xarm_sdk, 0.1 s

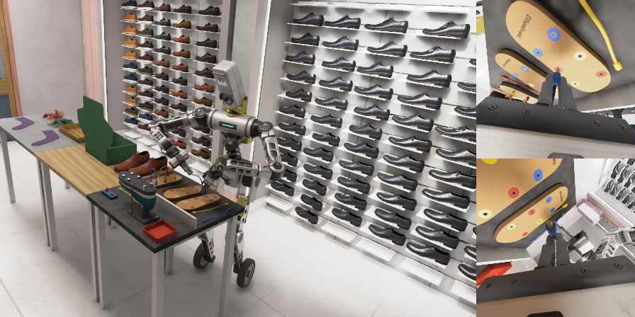R 378 -72 155, -3 79 -61, -81 34 48, 5. L 398 32 86, -4 -48 -88, 99 11 -10, 11. Base. Camera 1879 913 944, -85 -39 -36, -45 89 10
right.set_servo_cartesian([377.8, -72.3, 155.4, 142.0, 38.9, -139.2])
right.set_gripper_position(36)
left.set_servo_cartesian([398.3, 31.9, 86.1, -173.5, 28.2, 99.2])
left.set_gripper_position(88)
base.move(0.0, 0.0, 0.0)

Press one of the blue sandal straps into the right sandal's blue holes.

right.set_servo_cartesian([374.8, -71.2, 154.8, 145.3, 42.2, -131.3])
right.set_gripper_position(1)
left.set_servo_cartesian([395.0, 31.2, 138.2, -173.5, 27.9, 99.6])
left.set_gripper_position(0)
base.move(-0.1, 0.1, 0.0)
